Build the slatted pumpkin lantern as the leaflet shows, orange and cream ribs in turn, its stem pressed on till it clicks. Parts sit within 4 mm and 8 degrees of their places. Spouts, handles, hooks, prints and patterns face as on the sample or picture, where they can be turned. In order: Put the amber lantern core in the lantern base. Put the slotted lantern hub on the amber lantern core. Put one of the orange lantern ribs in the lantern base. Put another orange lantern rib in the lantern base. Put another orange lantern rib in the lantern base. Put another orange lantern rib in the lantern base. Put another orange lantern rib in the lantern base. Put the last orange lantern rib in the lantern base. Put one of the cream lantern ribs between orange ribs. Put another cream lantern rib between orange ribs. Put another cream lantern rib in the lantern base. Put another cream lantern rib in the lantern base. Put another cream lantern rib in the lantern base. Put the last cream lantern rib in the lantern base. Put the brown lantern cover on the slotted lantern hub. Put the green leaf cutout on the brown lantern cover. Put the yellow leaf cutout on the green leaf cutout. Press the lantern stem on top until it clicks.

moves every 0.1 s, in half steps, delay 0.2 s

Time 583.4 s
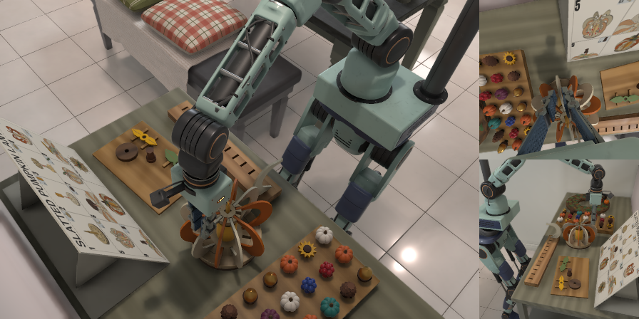C552 R488691359499600499425500566016e536591425

R561474576500506500500
R568484581501506498500
R565492582501506498500
R565498582501508498500
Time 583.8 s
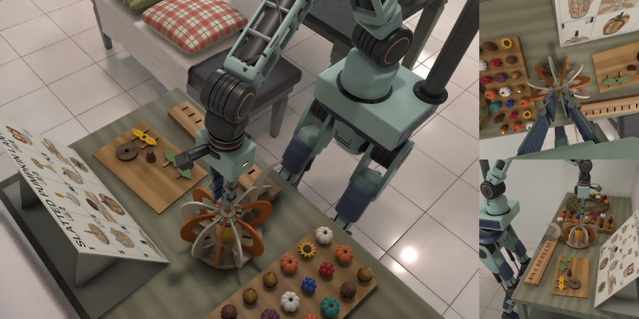C552 R499683373499600499428500569016e546578436

R565504582501508498500
R564510579501506498500
R559522571503506499500
R546534557
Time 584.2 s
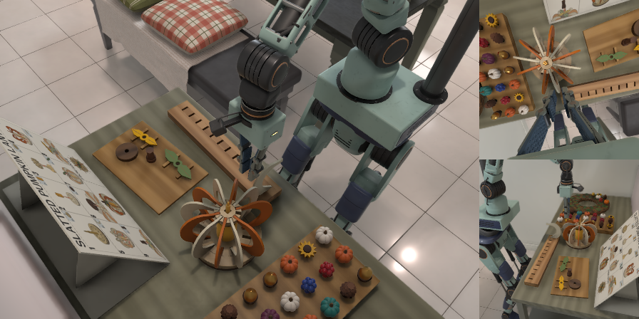C552 R513683391499600499432500573016e560567448

R527534533501502498500
R511528514
R501518503
R500510500
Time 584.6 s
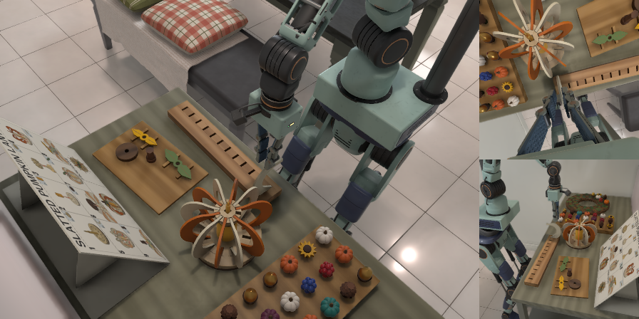C552 R522689402499600499434500575016e568564453

R501504498
R500502500
hold
hold
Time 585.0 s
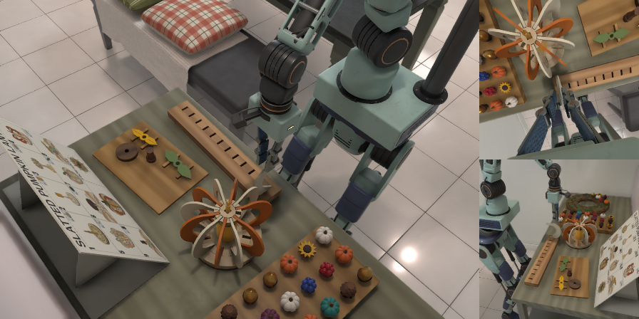C552 R522692402500600499434500575016e567564452

R500514500
R501530498
R499538497e470510492
R498538499
R499528502
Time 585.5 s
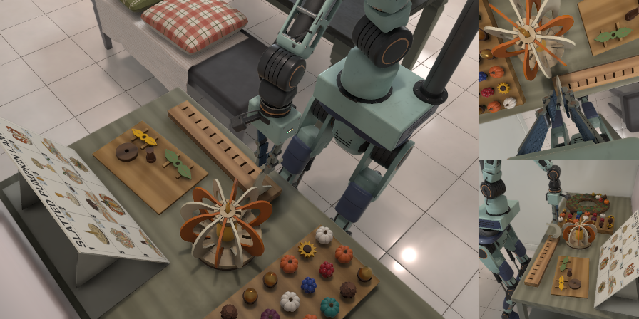C552 R522695402500600499434500575016e565565451

R502518501
R500508500
hold
R500500500
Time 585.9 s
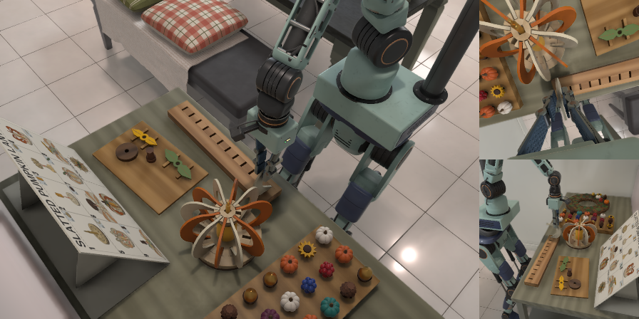C552 R522701402500600499434500575016e560567449

R500500500500500500484
hold
hold
hold
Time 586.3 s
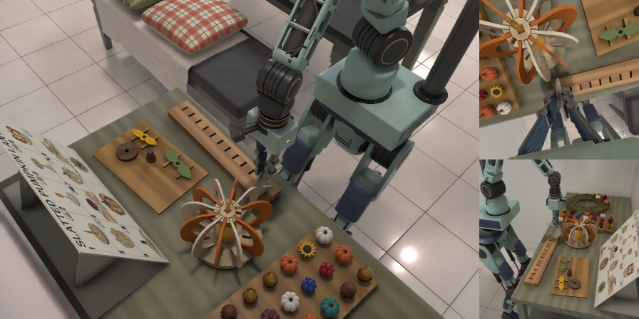C552 R522702402500600499434500575008e559567449

hold
hold
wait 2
R500476500
R500452500
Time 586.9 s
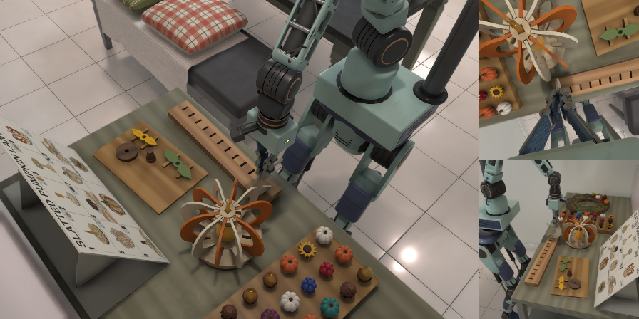C552 R522702402500600499434500575004e559567449

R502436496500492500500
R501432489500482500500
R499438484500472500500
R500454482501466498500
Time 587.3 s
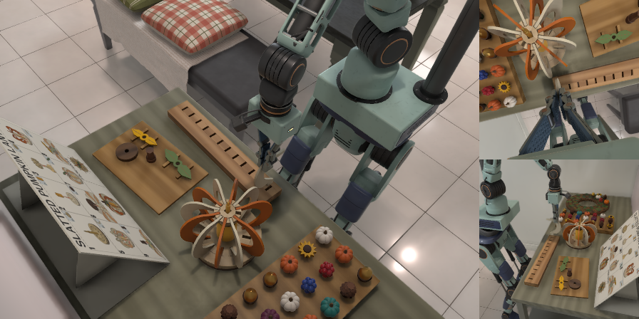C552 R522691401499600499431500572004e565565452

R499466479501464498500
R497474479500462500500
R499480479500462500500
R500484482500462500500
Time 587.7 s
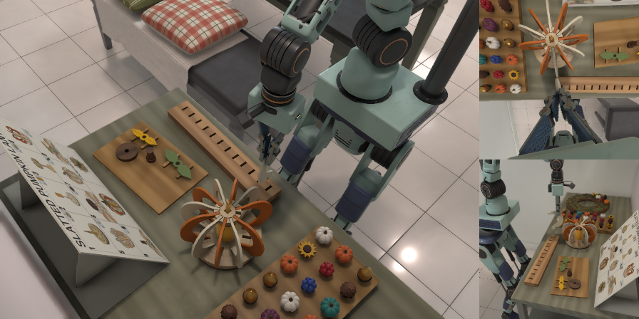C552 R522681397500600499415500552004e569564454

R498484481500462500500
R500484482500464500500
R499484479500464500500
R499484479500462500500
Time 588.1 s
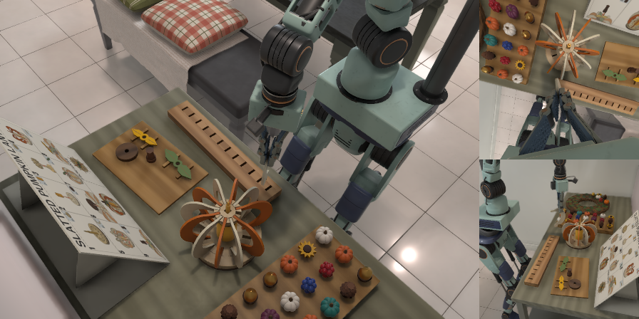C552 R521677393500600500403500525004e569564454

R499484479500462500500
R500484482500464500500
R498484481500464500500
R498484481498464499500
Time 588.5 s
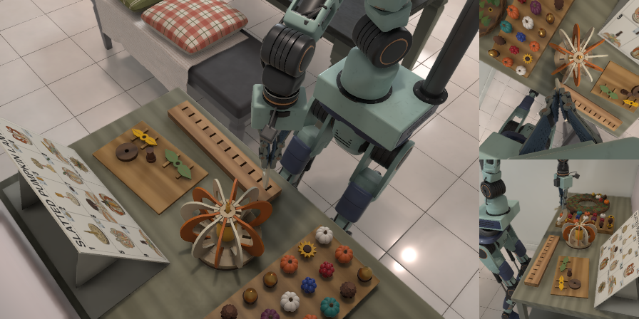C552 R521673388500600500400500497004e567564453

R499484479498462499500
R501484480500464500500
R499482479500462500500
R498484481500462500500
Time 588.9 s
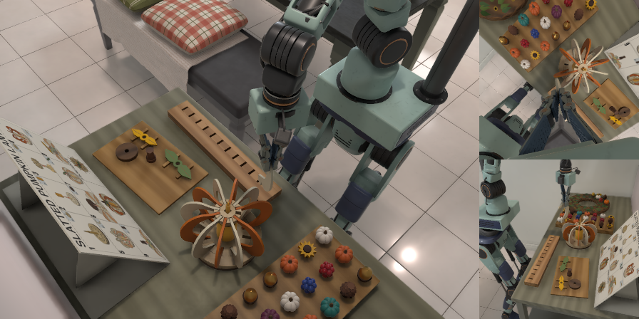C552 R521670384500600499405500469004e566565452

R497484483500464500500
R499484479499462502500
R501484480499462502500
R500484482500464500500
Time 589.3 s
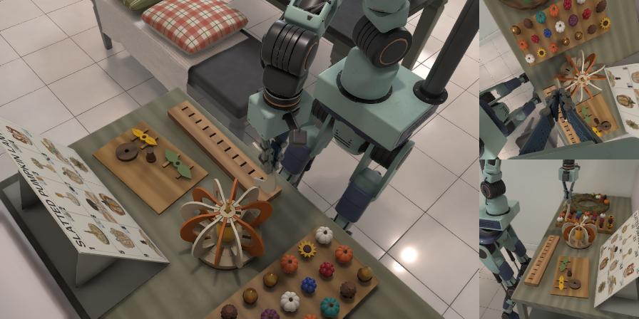C552 R521666380500600500418500443004e564566451

R498484481500464500500
R499484479500464500500
R499484479500462500500
R501490480500462500500e479508497
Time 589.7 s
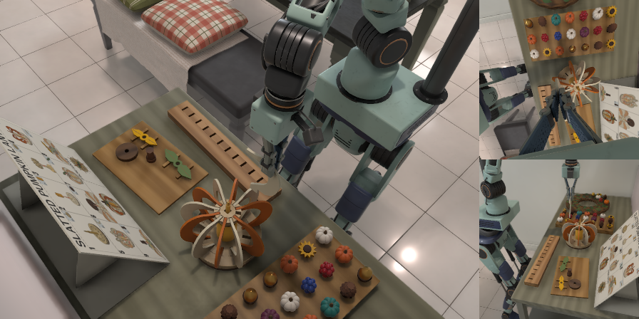C552 R521663376500600500436500423004e562566450

R499500479500462500500
R498512481498464499500
R500536482498466499500
R500558487500472500500
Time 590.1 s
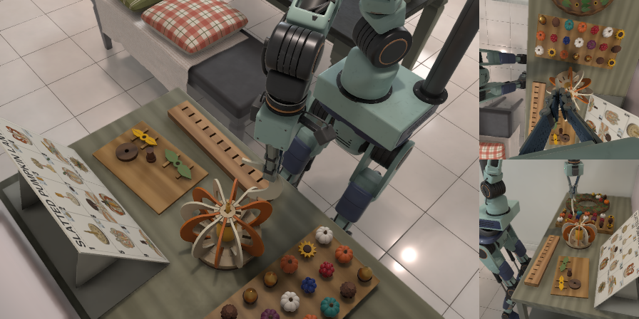C552 R521661371500600500462500408004e557568448

R501582489499482502500
R501600494499490502500
R500600500500496500500
R500590500
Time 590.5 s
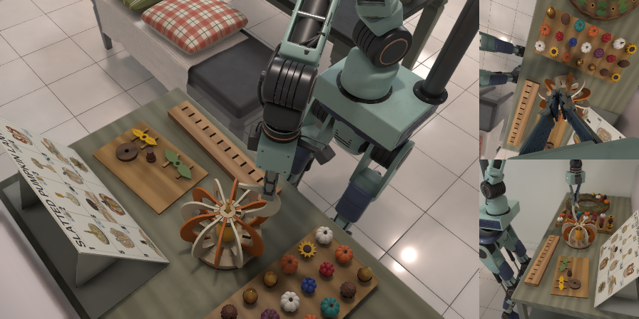C552 R521676369500600500479500402004e551572445

R500566500
R500540500
R500520500
R499512502
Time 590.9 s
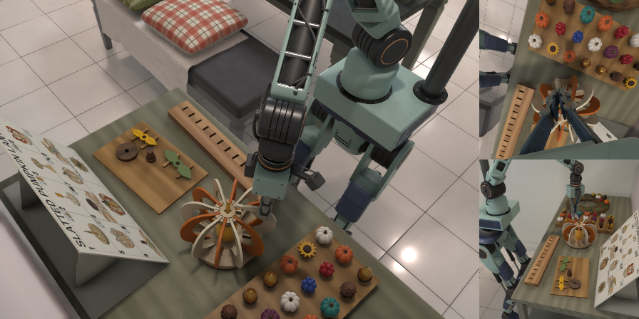C552 R521693368500600500480500402004e544577440

hold
hold
hold
R500508500
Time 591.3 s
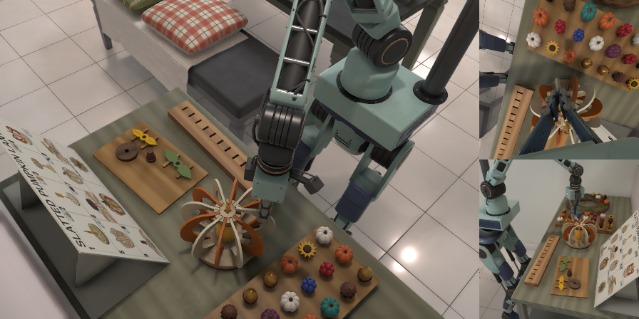C552 R521695369500600500480500402004e543578439

R500516500
R500522500
R502520501
R502518501
R500514500
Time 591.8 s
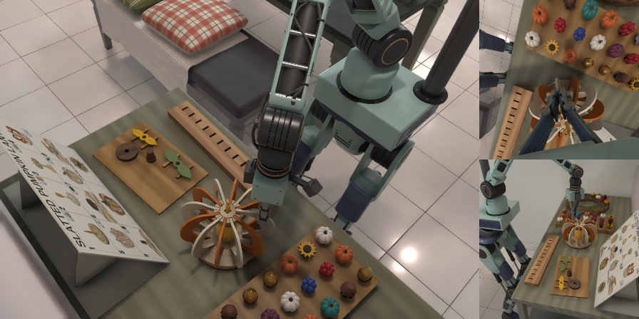C552 R520698369500600500480500402004e542579438

hold
hold
R498502499500500500510
hold
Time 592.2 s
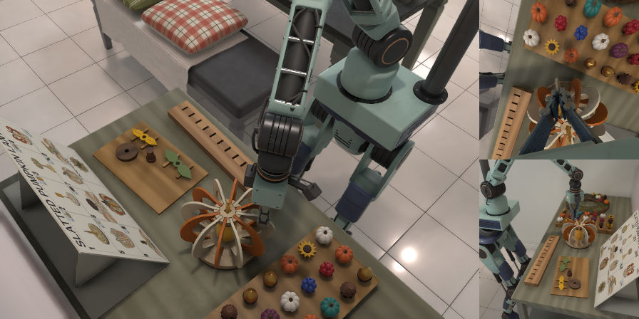C552 R521701369500600500480500402004e541580437

hold
hold
hold
hold
